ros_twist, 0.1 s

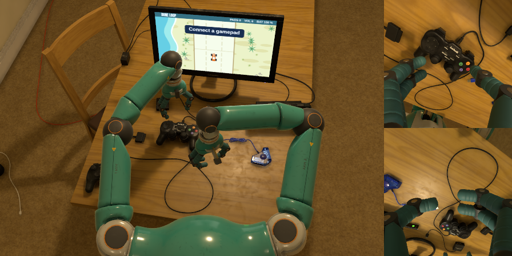R 382 -36 936, 0 0 -100, -35 94 0, 27, tips 0 -23 129, 12 21 130, -12 21 130. L 636 80 880, -13 2 -99, 34 -94 -6, 68, tips 0 43 145, 12 -42 147, -12 -42 146. Base. Camera -269 -33 2097, 56 4 -83, -2 -100 -6

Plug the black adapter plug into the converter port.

right_twist: {linear: {x: 0.000, y: 0.000, z: 0.000}, angular: {x: 0.00, y: 0.00, z: 0.00}}
right_gripper: {position: 0.026}
right_thumb: {thumb_x: 0.000, thumb_y: 0.000, thumb_z: 0.000}
right_index: {index_x: 0.000, index_y: 0.000, index_z: 0.000}
right_middle: {middle_x: 0.000, middle_y: 0.000, middle_z: 0.000}
left_twist: {linear: {x: 0.000, y: 0.000, z: 0.000}, angular: {x: 0.00, y: 0.00, z: 0.00}}
left_gripper: {position: 0.068}
left_thumb: {thumb_x: 0.000, thumb_y: 0.000, thumb_z: 0.000}
left_index: {index_x: 0.000, index_y: 0.000, index_z: 0.000}
left_middle: {middle_x: 0.000, middle_y: 0.000, middle_z: 0.000}
cmd_vel: {linear: {x: 0.121, y: 0.143}, angular: {z: -0.17}}
